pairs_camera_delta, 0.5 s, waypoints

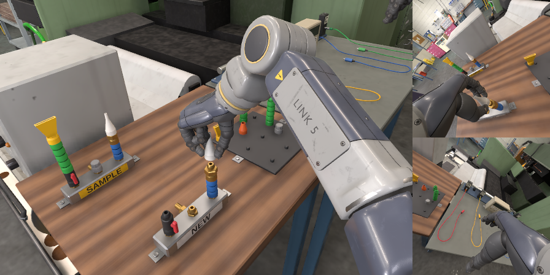R 480 -265 663, 6 80 60, -55 -47 69, 96, tips 15 -12 123, 21 106 124, 4 106 125, -13 107 122, -28 104 102. L 7 21 528, 5 80 60, 86 27 -43, 14, tips 14 -30 124, 25 -58 125, 6 -60 125, -10 -42 56, -22 -41 51. Base. Camera 1369, -5 -80 -60

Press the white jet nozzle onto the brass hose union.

R: position x=+0 y=+0 z=+0 rotation rx=+0.0 ry=+0.0 rz=+0.1 | L: position x=-1 y=+8 z=+6 rotation rx=+1.4 ry=-0.2 rz=-0.7 grip=-13 thumb thumb_x=+3 thumb_y=-25 thumb_z=-9 index index_x=-4 index_y=+15 index_z=-6 middle middle_x=+0 middle_y=+10 middle_z=-5 ring ring_x=+0 ring_y=-1 ring_z=+0 little little_x=+1 little_y=+1 little_z=+1 | base forward=+0 left=+0 turn_left=+0.0
